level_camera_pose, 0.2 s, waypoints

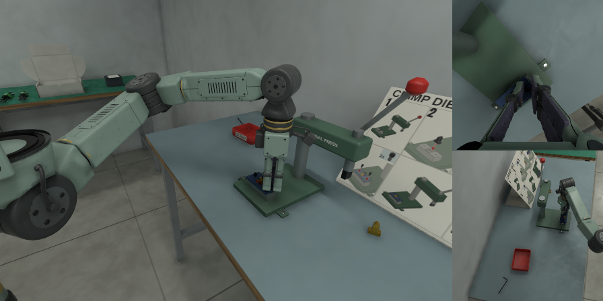R 114 349 489, 1 100 0, -20 0 -98, 14. Base. Camera 416, 0 47 88, 100 1 0
R528587372501600500480500402014 B500500500

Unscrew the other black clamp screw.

R528587372500600500436500424014
